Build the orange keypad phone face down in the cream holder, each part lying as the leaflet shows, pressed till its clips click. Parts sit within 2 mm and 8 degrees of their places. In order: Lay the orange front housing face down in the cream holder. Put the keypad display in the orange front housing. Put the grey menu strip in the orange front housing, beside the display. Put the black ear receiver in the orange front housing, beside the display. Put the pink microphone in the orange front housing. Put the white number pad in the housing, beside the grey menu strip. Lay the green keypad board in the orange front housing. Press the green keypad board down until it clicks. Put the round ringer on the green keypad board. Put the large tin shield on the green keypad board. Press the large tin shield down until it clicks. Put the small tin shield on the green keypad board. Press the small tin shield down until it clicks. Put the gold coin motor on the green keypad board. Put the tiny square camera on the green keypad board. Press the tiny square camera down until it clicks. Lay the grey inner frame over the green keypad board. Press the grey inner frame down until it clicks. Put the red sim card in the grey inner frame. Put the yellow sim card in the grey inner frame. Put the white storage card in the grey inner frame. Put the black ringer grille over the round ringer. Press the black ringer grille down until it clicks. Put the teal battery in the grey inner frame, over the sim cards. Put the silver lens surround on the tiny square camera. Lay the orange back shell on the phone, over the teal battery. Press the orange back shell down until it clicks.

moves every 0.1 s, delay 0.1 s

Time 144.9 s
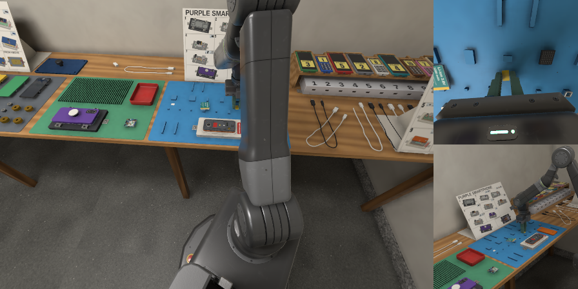C554 R518650409500600500600500504017e513526345

R505514500
R504511500499500500500
R502508499
R501504499498500499500
R500501499497500499500
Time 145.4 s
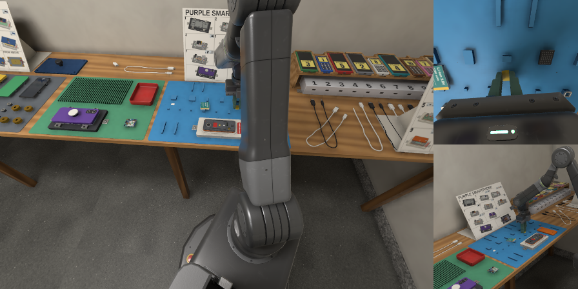C554 R518650409500600499600500504015e513526345

R500499499
R499498499
R499495499501500500500
R500494499502500500500
hold
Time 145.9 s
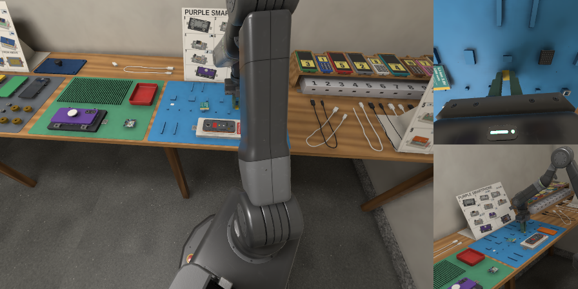C554 R518649408501600497600500504015e513525343

hold
hold
hold
R501498499500500500518
R501497499
R500499499
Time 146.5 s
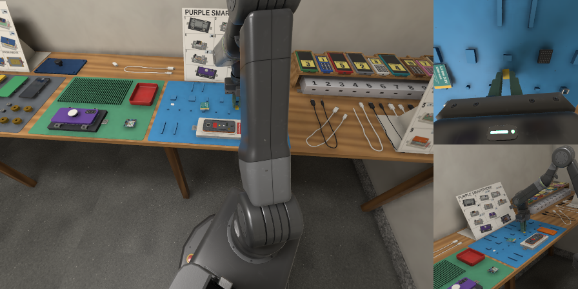C554 R518648408501600498600499504015e513525343

hold
R500501499
R501500499501500501484
hold
R501499499500500500500
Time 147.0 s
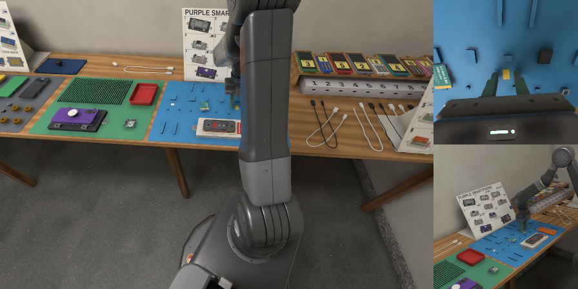C554 R518649408500600499600500504032e513525343

R500499499
hold
hold
hold
R501500499501500500500
R501501499502501500500
